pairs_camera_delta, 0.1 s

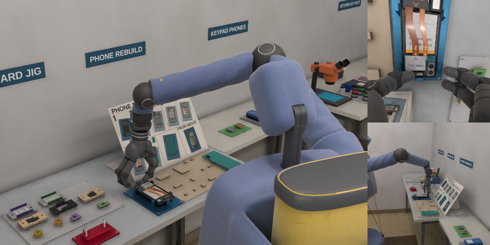R -174 223 1734, -9 94 31, -72 15 -68, 56, tips 0 -40 164, 15 38 167, -15 38 166. Base. Camera 935, 1 -92 -40

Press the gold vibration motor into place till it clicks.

position x=-1 y=-1 z=-1 thumb thumb_x=+0 thumb_y=+0 thumb_z=+0 index index_x=+0 index_y=+0 index_z=+0 middle middle_x=+0 middle_y=+0 middle_z=+0 | base forward=+0 left=+0 turn_left=+0.0
